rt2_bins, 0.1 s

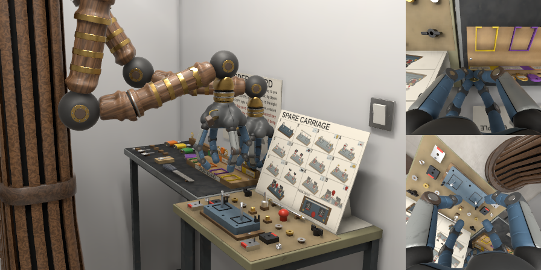R 374 -305 184, 0 0 -100, 10 100 0, 78, tips 0 -49 179, 49 0 179, 0 48 179, -48 0 179. L 656 -58 76, 3 1 -100, -70 71 -1, 9, tips 0 15 178, 13 1 178, -1 -14 177, -14 -1 178. Base. Camera -354 -1538 598, 46 86 -23, 88 -47 0

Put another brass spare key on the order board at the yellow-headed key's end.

0 128 128 128 128 128 128 153 128 128 128 128 128 128 128 128 128 128 128 128 128 128 128 128 128 128 230 128 129 128 129 128 128 128 126 129 127 128 128 128 128 128
